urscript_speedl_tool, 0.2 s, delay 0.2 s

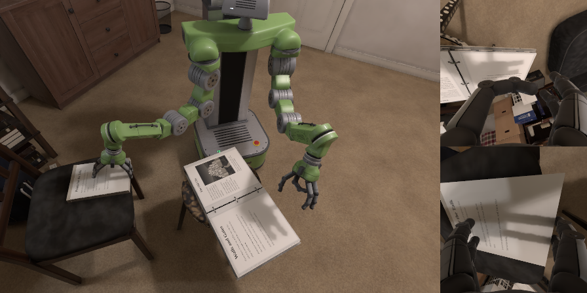R -440 897 559, -28 95 -11, 94 30 18, 126, tips 19 -74 146, 18 75 146, -18 75 146, -18 -73 147. L 316 803 415, -22 87 -44, 57 -25 -78, 32, tips 18 69 147, 18 21 107, -18 -54 150, -18 58 147. Camera 1406, 3 78 63, 100 -4 0

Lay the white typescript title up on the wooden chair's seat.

speedl(in_tool([0.002, -0.068, 0.020, 0.00, 0.00, 0.00]), a=5) # right
rq_move(0) # right
set_thumb([0.000, 0.000, 0.000]) # right
set_index([0.000, -0.005, 0.002]) # right
set_middle([0.000, 0.000, 0.000]) # right
set_ring([0.000, 0.000, 0.000]) # right
speedl(in_tool([0.050, 0.062, -0.011, 0.04, 0.05, -0.03]), a=5) # left
rq_move(189) # left
set_thumb([0.000, 0.000, 0.000]) # left
set_index([0.000, 0.000, 0.000]) # left
set_middle([0.000, 0.000, 0.000]) # left
set_ring([0.000, 0.000, 0.000]) # left
